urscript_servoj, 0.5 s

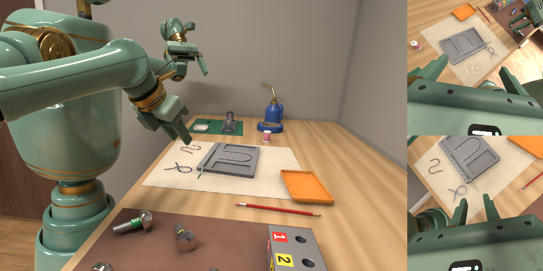R joints 5 77 9 138 -113 74 -26, 402 -258 132, 39 50 -77, 78 -62 -2, 34. L joints 76 46 -39 141 113 -99 -120, 395 86 260, 38 -63 -68, -84 -53 3, 110. Torso joints 279. Camera 468 -817 309, -2 96 -29, 100 3 2
servoj([0.0815, 1.3356, 0.1518, 2.4159, -1.9664, 1.2941, -0.4587]) # right
rq_move(177) # right
servoj([1.3346, 0.8047, -0.6735, 2.4656, 1.9764, -1.7253, -2.0859]) # left
rq_move(0) # left
set_torso([0.279])

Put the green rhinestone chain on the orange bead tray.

servoj([0.5534, 1.0437, -0.4803, 2.1897, -2.0564, 1.3291, -0.8114]) # right
servoj([1.3339, 0.8069, -0.6712, 2.4679, 1.9785, -1.7238, -2.0858]) # left
